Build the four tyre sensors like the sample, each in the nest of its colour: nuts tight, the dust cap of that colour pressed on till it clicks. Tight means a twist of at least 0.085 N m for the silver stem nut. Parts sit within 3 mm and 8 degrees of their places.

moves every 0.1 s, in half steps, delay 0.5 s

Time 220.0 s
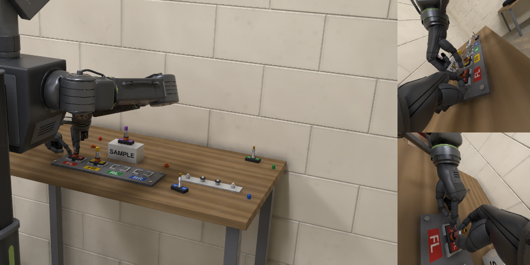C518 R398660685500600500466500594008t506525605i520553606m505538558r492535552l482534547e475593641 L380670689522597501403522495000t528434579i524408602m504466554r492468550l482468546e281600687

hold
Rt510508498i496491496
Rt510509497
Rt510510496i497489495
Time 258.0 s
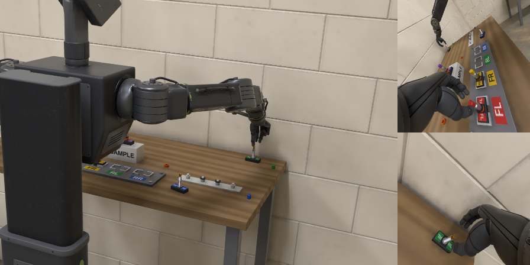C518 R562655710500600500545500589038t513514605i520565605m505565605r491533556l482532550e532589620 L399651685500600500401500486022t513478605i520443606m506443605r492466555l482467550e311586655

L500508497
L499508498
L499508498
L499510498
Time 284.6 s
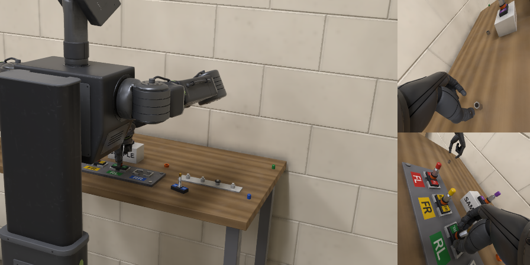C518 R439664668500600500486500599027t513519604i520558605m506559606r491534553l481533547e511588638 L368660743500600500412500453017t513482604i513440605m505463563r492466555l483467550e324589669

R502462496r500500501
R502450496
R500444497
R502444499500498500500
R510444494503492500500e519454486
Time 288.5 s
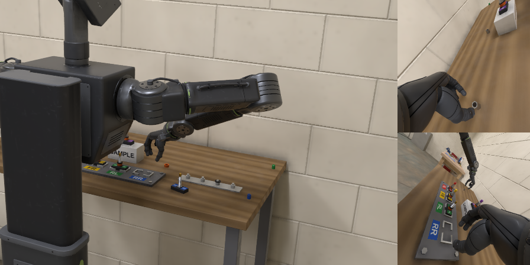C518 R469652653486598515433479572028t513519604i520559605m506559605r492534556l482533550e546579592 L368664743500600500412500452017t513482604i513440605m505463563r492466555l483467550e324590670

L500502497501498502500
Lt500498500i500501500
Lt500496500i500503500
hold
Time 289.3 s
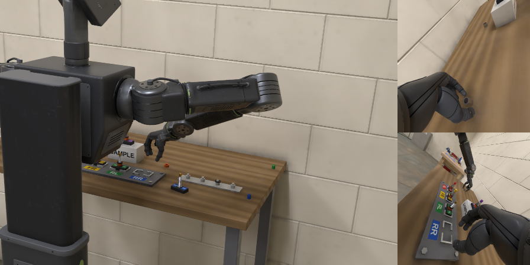C518 R469652653486598515433479572028t513519604i520559605m506559605r492534556l482533550e546579592 L368670743500600500413500451015t513480604i513441605m505463562r492466555l483467550e326593671

Lt500497500i500503500
Lt500497500i500503500
Lt500497500i500503500
Lt500497500i500504500
Lt499500500i500501500
Lt500497499i500504499m500500499
Lt500492497i501508497m500500497r500500498l500500498
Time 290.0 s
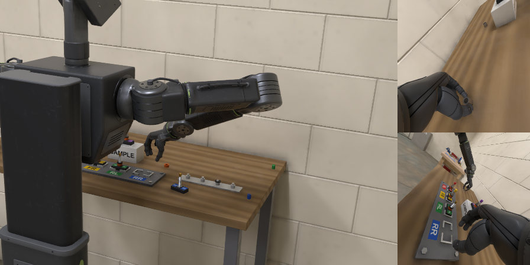C518 R469652653486598515433479572028t513519604i520559605m506559605r492534556l482533550e546579592 L368670743500600500413500451006t513474604i513447605m505464562r492466555l483467550e326593671

L500496497t501489496i501510496
L500486497m500500497r500500497
L500474497t501489497i501510497m500500497l500500498
L502458496i502510497r500500498
L505442493m500500497r500500498l501500498
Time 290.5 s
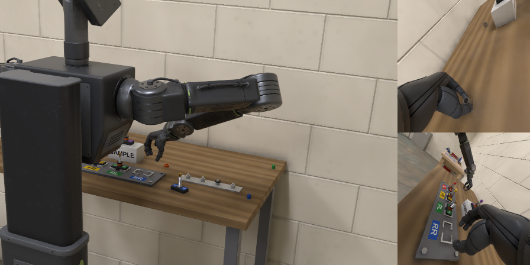C518 R469652653486598515433479572028t513519604i520559605m506559605r492534556l482533550e546579592 L368670743500600500413500451003t513472604i513449605m505463561r492466555l482467549e326593671

L515418484t501490497r500500498l501499498e480462489
L526400472500502500500e473456478
L542394453m500500498r500500498l500500498e469458471
L555398439e468466467
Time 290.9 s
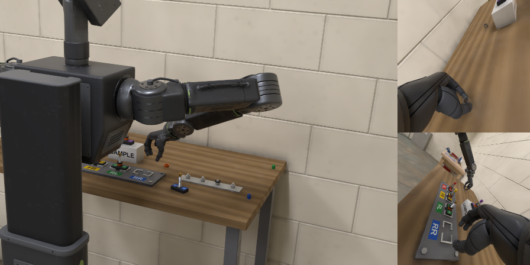C518 R469652653486598515433479572028t513519604i520559605m506559605r492534556l482533550e546579592 L368667743500600500413500451002t513471604i513449605m506463558r492467552l482467547e325591670

L569408424499502498500e472474471
L577420415m500499498r500499499l500499499e478480474
L585434408499502498500e482484479
L589444404e494484490
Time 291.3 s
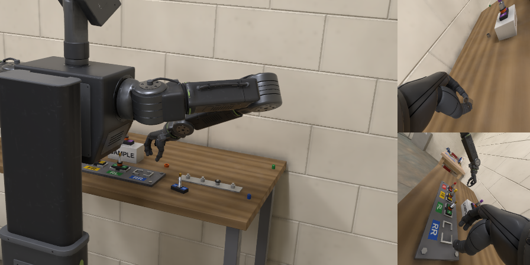C518 R469652653486598515433479572028t513519604i520559605m506559605r492534556l482533550e546579592 L372653739499600500412500452002t513471604i514449605m506463555r492467550l483466545e320585666

L591456400499502498500
L592464399499504498500t502490497r500499499
L595472396
L595480396
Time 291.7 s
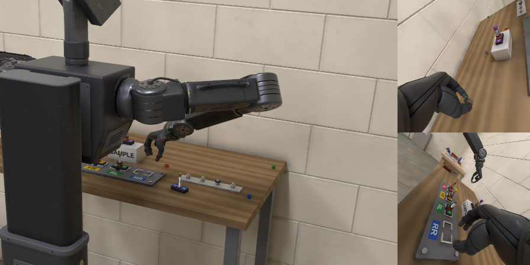C518 R469652653486598515433479572028t513519604i520559605m506559605r492534556l482533550e546579592 L384639727500600501412500453003t512471604i514449605m506462553r492466548l482466543e316581661

L595488396
L597494395499502498500e544474541
L594502395r499499499
L594508395500504500500
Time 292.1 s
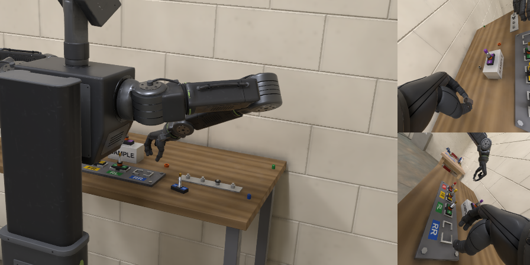C518 R469652653486598515433479572028t513519604i520559605m506559605r492534556l482533550e546579592 L397633713500600501412500453003t513471604i514449605m506462553r492465548l482465543e315579661

L592518396
L592528399
L588542403
L582556411497502497500e615524559
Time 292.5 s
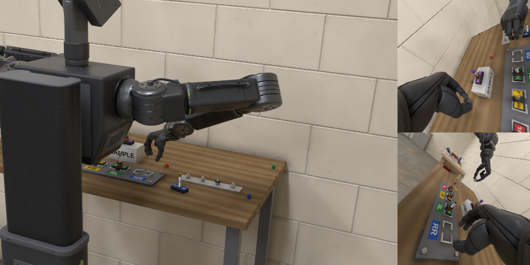C518 R469652653486598515433479572028t513519604i520559605m506559605r492534556l482533550e546579592 L415631694500600501411500454003t513471604i514449605m506462553r492465547l482465543e322575667

L563566429
L543572449
L522564470
L508550485
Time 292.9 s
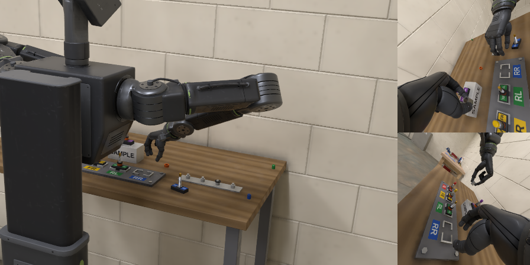C518 R469652653486598515433479572028t513519604i520559605m506559605r492534556l482533550e546579592 L429635680499600501411499455003t513471604i514449605m506462553r491464547l482465543e333573675

L500530494
hold
hold
hold
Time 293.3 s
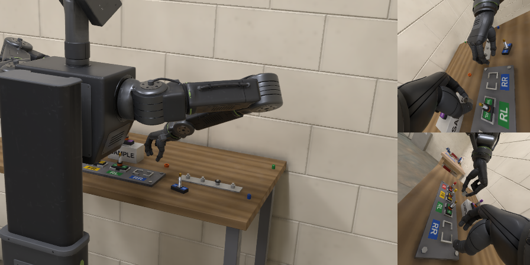C518 R470652653486598515433479572028t513519604i520559605m506559605r492534556l482533550e546579592 L440647669499600500410499456003t513471604i514449605m506462553r491464547l482465543e351581685

L499500498
hold
Rt504502501i500504501m500500501
Rt523512499i501517500m500509502r500500504l500500501
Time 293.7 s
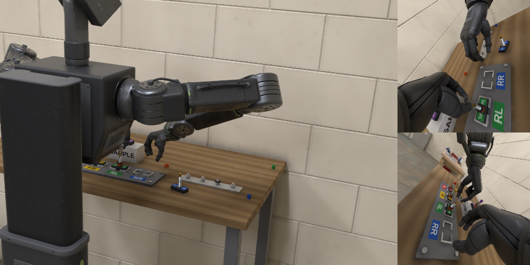C518 R469652653486598515433479572028t513519604i520559605m506559605r492534556l482533550e546579592 L440651668500600500410500456003t513471604i514449605m506462553r491464547l482465543e352584685

Rt540529488i502537494m500536502r499508529l500499511
Rt540544474i502553479m499553492r495543545l494518534
Rt519552464i501543478m498553482r494580526l485554531
Rt497543467i500522484m498532483r495575502l484566512
Ri500507493m499513490r498548482l488553490
Rt491510493i500501499m499502498r500514491l496520490
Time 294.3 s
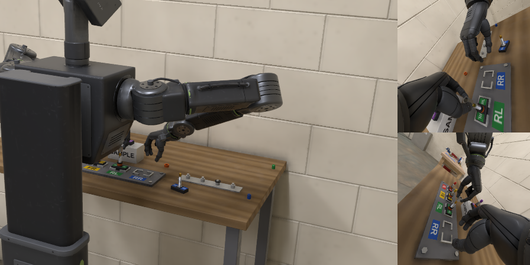C518 R469652653485598515433479572029t519521605i521564606m506561606r492533556l482533550e546579592 L440651668500600500410500456003t513471604i514449605m506462553r491464547l482465543e351584685

Rt496498504i501495505m500483510r500498501l499505495
Rt493490512i502488511m500436511r502456516l503482510
Rt486485515i502480515m501414480r505421495l510447506
Rt481486511i501482511m501433451r506425462l515434479
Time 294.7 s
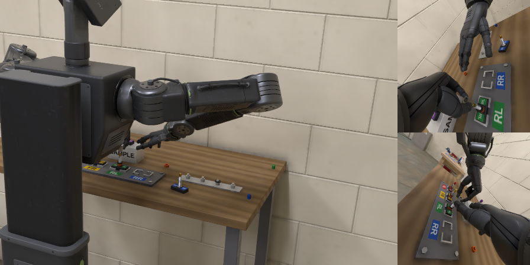C518 R469652653485598515433479572031t558576570i522617585m504621594r486603596l469578587e546579592 L440651668500600500410500456003t513471604i514449605m506462553r491464547l482465543e351584685

Rt484490506r503457451l511453461
Rt491494501i500492503l507484465
Rt498497500i500496502l503499486 Lt503490497
Rt500499499m500500498r500501495l501501496
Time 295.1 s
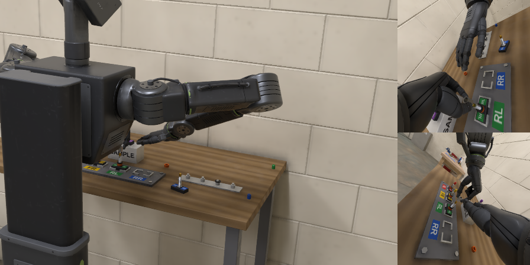C518 R469652653485598515433479572004t545580572i524611592m504582606r487592600l467589582e546579592 L440651668500600500410500456003t513471604i514449605m506462553r491464547l482465543e351584685

R493504501t500499500l500500497 L499502498
R483512504 L496508498
R468524512t500499500r500500499 L494514500t500490497
R453536517t500499500 L494518500
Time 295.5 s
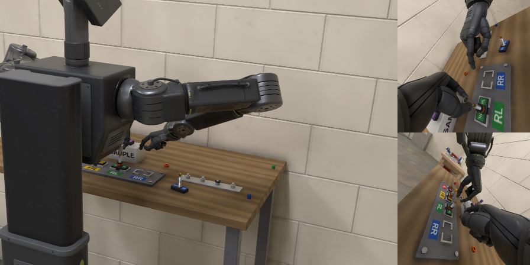C518 R469652653485598515433479572000t527567579i524594601m505534555r492531553l481531549e546579592 L440651668500600500410500456003t513471604i514449605m506462553r491464547l482465543e351584685

R443546520 L497520500
R442554521 L499520498
R449558518 L499522498
R464556513 L499524498
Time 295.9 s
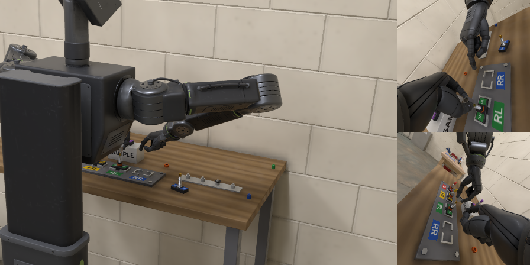C518 R468653653485598515433479572000t527566579i524592602m505534554r492532550l481531546e545582595 L440652668500600500410500456003t515472604i514450605m506462553r491464547l482465543e351585685

R477548507 L499524498e506514500
R489538502 L500522497e508512501
R494530500 L500518497e504508502
R497522497
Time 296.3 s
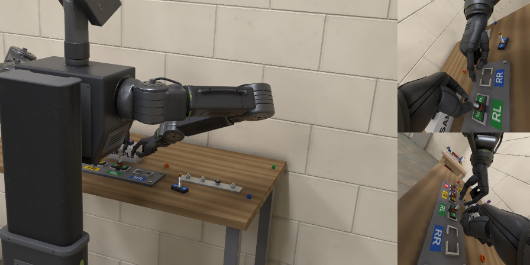C518 R459661657486598515433480572000t527565579i524592602m505534554r492532549l481531545e541592604 L439655669500600500410500456003t515472604i514450605m506462553r491464547l482465543e351587685

R499514498
hold
hold
Ri500497501
